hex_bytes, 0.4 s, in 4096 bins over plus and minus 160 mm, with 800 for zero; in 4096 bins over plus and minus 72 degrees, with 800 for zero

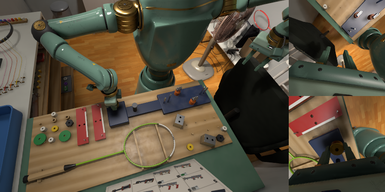R -131 639 312, 0 100 0, -9 0 100, 41. L 463 431 402, 1 100 0, -72 1 69, 42. Base. Camera 733, 3 87 49, 100 -3 0

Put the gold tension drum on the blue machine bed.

7FB80582F7FC7EC800B748008008008008008009DA800800800
